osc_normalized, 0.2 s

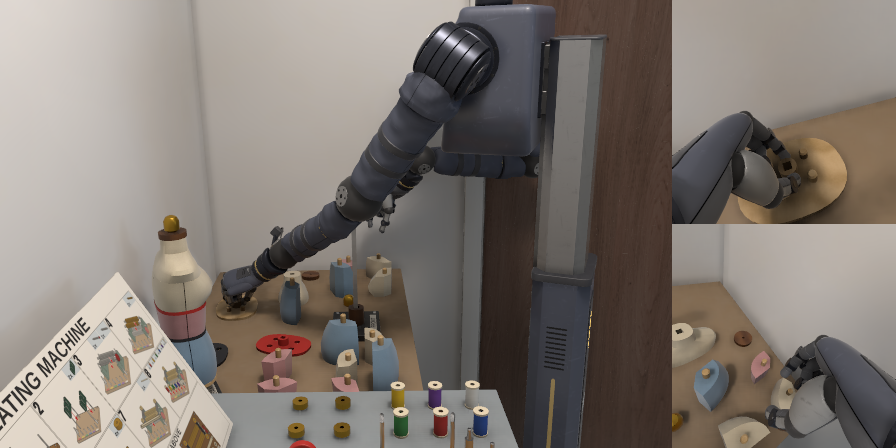R 380 -201 173, 15 22 -96, 82 -57 0, 24, tips 15 20 124, 15 74 125, 6 43 75, -10 40 67, -21 39 60. L 660 63 23, 34 -29 -89, -85 -51 -15, 9, tips 17 -29 124, 15 -62 125, 7 -44 65, -10 -41 58, -22 -41 53. Base. Camera -230 1330 680, 41 -86 -29, -91 -42 -3

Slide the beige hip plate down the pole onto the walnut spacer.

[0.000, 0.000, 0.000, 0.000, 0.000, 0.000, 0.50, 0.000, 0.000, 0.000, 0.000, 0.000, 0.000, 0.000, 0.000, 0.000, 0.000, 0.000, 0.000, 0.000, 0.000, 0.000, -0.003, 0.002, 0.145, 0.000, 0.000, 0.000, 1.00, -0.005, 0.012, 0.004, -0.006, -0.014, 0.005, 0.001, -0.007, -0.009, 0.000, 0.000, 0.000, -0.001, -0.005, -0.006, 0.000, 0.000, 0.000]
